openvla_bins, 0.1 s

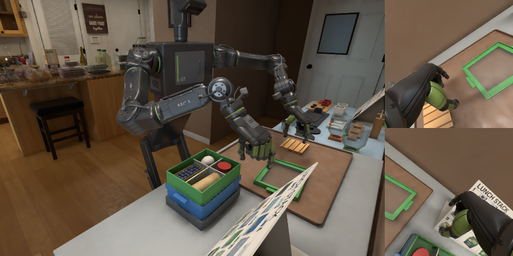R 179 92 603, 5 92 39, 76 21 -61, 42, tips 15 10 125, 15 89 126, 6 44 74, -10 40 66, -22 40 59. L 441 42 904, -11 94 33, -72 -30 62, 42, tips 15 -8 124, 15 -86 125, 6 -44 74, -10 -40 66, -22 -39 60. Base. Camera 512, 0 -92 -40

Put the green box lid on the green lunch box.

142 134 139 133 127 125 115 128 128 128 128 126 128 128 128 128 128 128 128 128 128 128 125 140 123 125 123 127 113 128 128 128 128 128 128 128 128 128 128 128 128 128 128 128 128 128 128
